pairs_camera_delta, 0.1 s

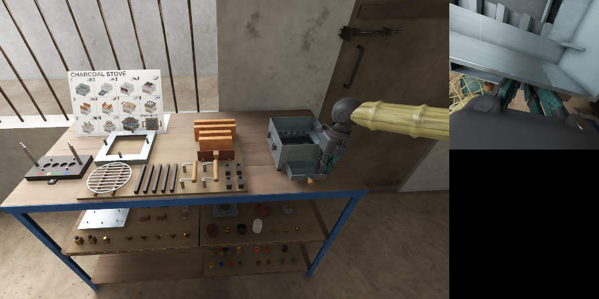R 367 65 803, -3 77 63, 100 -2 7, 13. Base. Head -9 39. Camera 618, 0 -77 -64

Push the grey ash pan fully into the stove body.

position x=-2 y=-12 z=-18 | head pan=+0.2 tilt=+0.0
